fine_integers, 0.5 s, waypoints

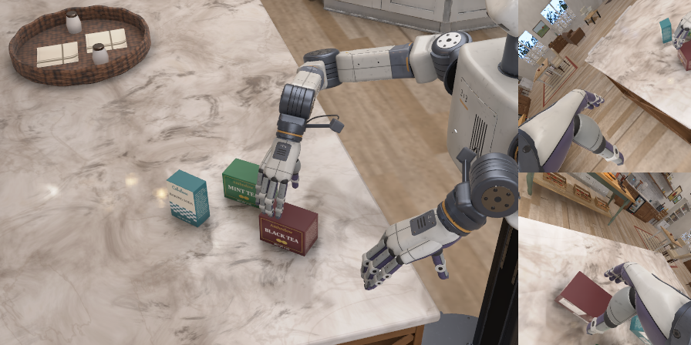R 534 -63 1039, 0 0 -100, 63 78 0, 95, tips 15 -8 124, 21 102 125, 4 102 126, -12 103 122, -28 101 104. L 460 401 1251, 0 0 -100, -96 29 0, 96, tips 15 12 123, 21 -106 124, 4 -106 125, -13 -107 122, -28 -104 102. Camera 833 1087 2072, -16 -76 -63, -97 24 -4
53421,-6282,103932,10507,29575,-23,9529,1473,-843,12388,2094,10177,12543,351,10195,12582,-1238,10253,12183,-2779,10127,10390,46010,40087,125123,18700,-25241,-27,9600,1504,1197,12309,2111,-10564,12424,397,-10617,12530,-1256,-10691,12154,-2816,-10436,10223

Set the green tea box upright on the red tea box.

56576,-18108,104870,10314,29646,-48,9531,1471,-893,12434,2088,10171,12544,357,10269,12567,-1235,10270,12180,-2769,10069,10444,46015,40025,125142,18702,-25243,-34,9600,1501,1195,12310,2112,-10563,12425,397,-10617,12531,-1257,-10691,12154,-2817,-10436,10223
